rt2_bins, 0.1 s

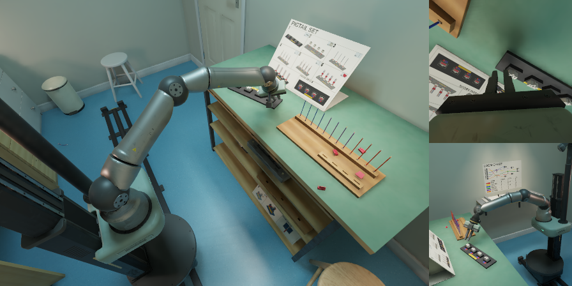R 835 129 61, 56 18 -81, -69 64 -33, 12. Base. Camera 224 -435 697, 26 58 -77, 87 -49 -8

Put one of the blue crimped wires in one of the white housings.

0 128 125 128 119 127 140 226 128 128 128
